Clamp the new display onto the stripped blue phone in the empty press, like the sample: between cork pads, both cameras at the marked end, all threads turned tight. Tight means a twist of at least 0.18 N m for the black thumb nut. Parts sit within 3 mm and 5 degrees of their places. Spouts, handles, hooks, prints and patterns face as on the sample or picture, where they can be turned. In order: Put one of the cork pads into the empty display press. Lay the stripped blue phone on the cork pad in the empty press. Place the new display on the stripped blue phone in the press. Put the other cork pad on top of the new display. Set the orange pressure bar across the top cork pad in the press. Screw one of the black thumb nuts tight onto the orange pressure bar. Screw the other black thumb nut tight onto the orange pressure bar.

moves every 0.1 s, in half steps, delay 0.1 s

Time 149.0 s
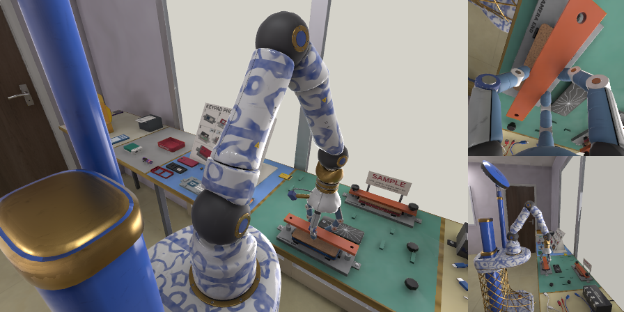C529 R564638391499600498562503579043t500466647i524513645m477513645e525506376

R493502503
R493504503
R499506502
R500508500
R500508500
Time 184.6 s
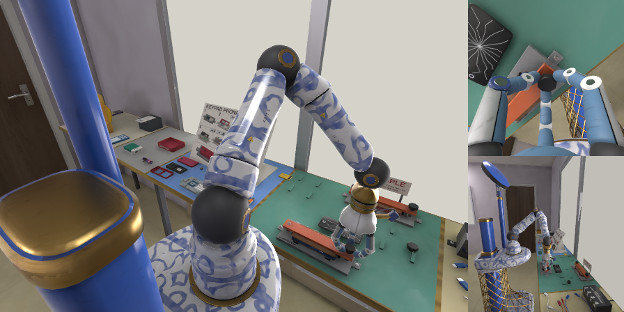C529 R582640374499600500443499418022t500482645i518510646m484509646e527522397

R503492499500602500500
R502492501500566500500
hold
hold
hold
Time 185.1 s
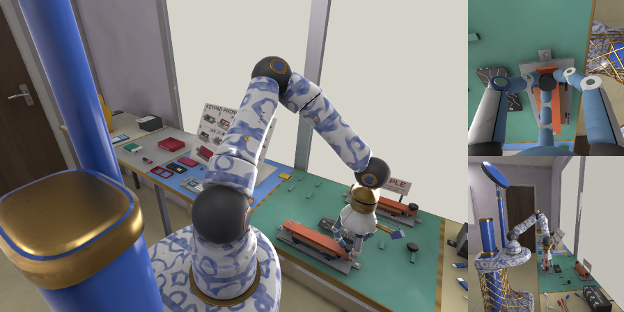C529 R582640374500600500403500474022t500482645i519510646m484509646e525527404

R500500500500500500500
hold
hold
hold
R500500500500500500500t500527483i466479472m534482473
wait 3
R500496500500492500500t500520489i474484483m526487483
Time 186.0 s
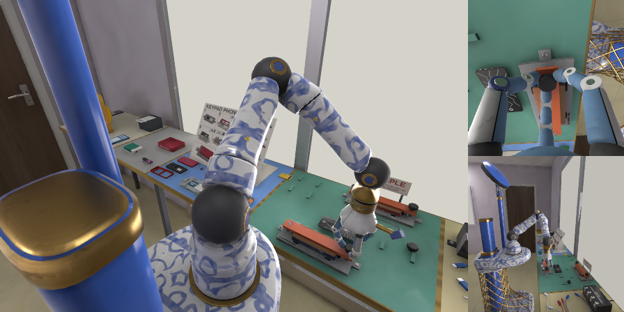C529 R582640374500600500403499474022t500482645i519510645m484509645e525528404

R500492500500482500500t500506497i492495496m508496496
R500492500501476498500t500499500i500500501m500501500
R501494498501472498500t500499500i501500500m499501500
R501494498500458500500t500498500i501500500m499501500
R500496500500438500500i502500499m499501499
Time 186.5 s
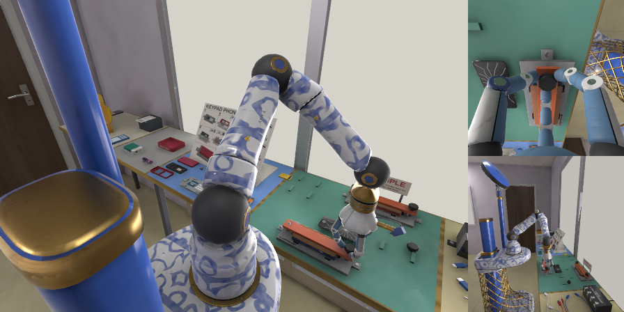C529 R582640374500600500409500459027t500480646i520511647m482510646e525526402

R500498500500418500500t500495500i504502499m496503499
R498500499500404500500t500494501i504503500m495504500
R500500500500396500500
R500500500500394500500t500497501i501501501m497501501e511480472
R500500500500394500500t500498500
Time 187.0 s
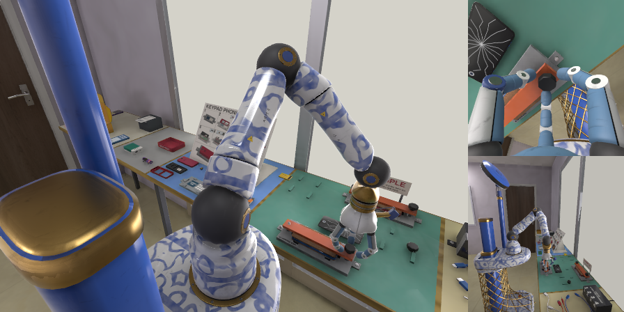C529 R582639374500600500463500407038t500474646i524514646m477514646e527519395

R500500500500394500500
R501498498500396500500
R501498498500396500500
R500500500500396500500
R500500500500394500500
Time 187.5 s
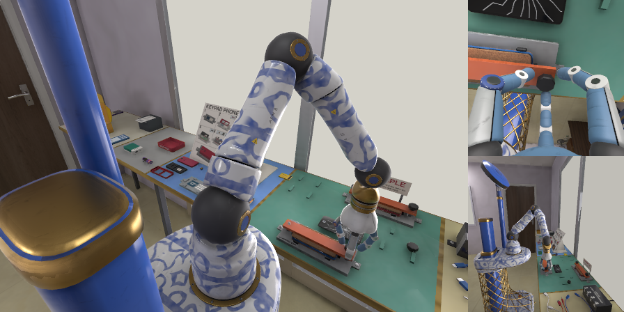C529 R582639374500600500557500418040t500472646i525514647m476514647e531514386

R500500500499394502500
R500500500499394502500
R500500500500396500500
R498500499500394500500
R500498500500396500500
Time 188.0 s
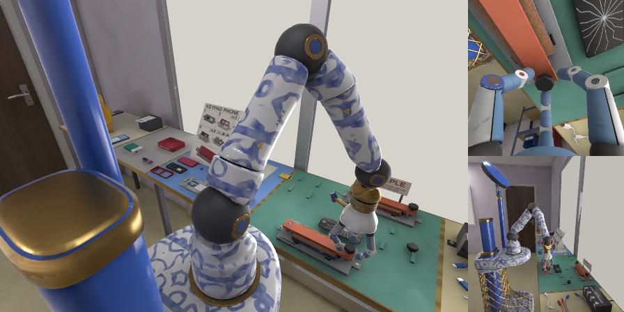C529 R582639374500600500600500502040t500472646i525514647m476514647e534511376

R500498500500394500500
R500500500500396500500
R500500500499396502500
R500500500499394502500e511498476
R501500498502394501500
